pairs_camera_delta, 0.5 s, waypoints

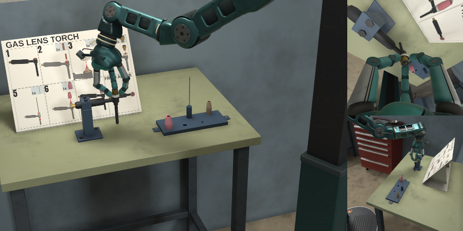R -184 -81 1808, 17 81 56, 79 -45 42, 25, tips 0 -20 152, 18 10 152, -19 11 153. Base. Camera 1771, -2 -89 -46

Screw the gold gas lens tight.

position x=+0 y=+0 z=-1 rotation rx=-1.1 ry=-51.5 rz=-27.0 grip=+2 thumb thumb_x=+0 thumb_y=-2 thumb_z=+1 index index_x=+1 index_y=+1 index_z=+0 middle middle_x=-1 middle_y=+0 middle_z=+0 | base forward=+0 left=+0 turn_left=+0.0
